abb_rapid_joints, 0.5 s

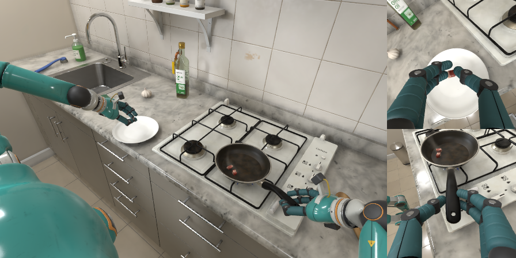R joints 47 80 -4 90 -60 77 -142, 535 -328 994, 28 71 -65, 93 -37 -1, 17, tips 0 -18 145, 12 17 146, -12 16 146. L joints 20 125 -2 130 -117 30 -48, 523 320 1000, 74 -12 -66, -44 -83 -34, 5, tips 0 12 145, 12 -7 146, -12 -13 148. Torso joints 411. Camera 50 -379 1540, 63 50 -60, 63 -77 1
T_ROB_R: MoveAbsJ [47.0,80.4,-4.5,90.2,-59.9,76.7,-141.8], vmax, fine, tool0;
T_ROB_R: g_MoveTo 17.4;
T_ROB_R: Set_thumb [0.0,-17.6,144.8];
T_ROB_R: Set_index [11.5,17.3,146.4];
T_ROB_R: Set_middle [-11.5,16.5,146.4];
T_ROB_L: MoveAbsJ [19.9,125.3,-2.5,129.9,-117.3,30.0,-48.0], vmax, fine, tool0;
T_ROB_L: g_MoveTo 4.9;
T_ROB_L: Set_thumb [0.0,12.4,145.2];
T_ROB_L: Set_index [11.5,-6.5,145.7];
T_ROB_L: Set_middle [-11.5,-12.8,147.5];
Set_torso [411.3];

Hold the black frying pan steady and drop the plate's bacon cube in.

T_ROB_R: MoveAbsJ [47.1,80.3,-4.7,90.3,-60.1,76.7,-141.6], vmax, fine, tool0;
T_ROB_R: g_MoveTo 2.7;
T_ROB_R: Set_thumb [0.0,-9.6,141.8];
T_ROB_R: Set_index [11.5,10.9,144.5];
T_ROB_R: Set_middle [-11.5,10.9,144.3];
T_ROB_L: MoveAbsJ [37.2,125.4,-19.0,126.5,-75.3,19.5,-103.3], vmax, fine, tool0;
T_ROB_L: g_MoveTo 0.0;
T_ROB_L: Set_thumb [0.0,9.7,144.3];
T_ROB_L: Set_index [11.5,-7.1,146.0];
T_ROB_L: Set_middle [-11.5,-8.7,146.3];
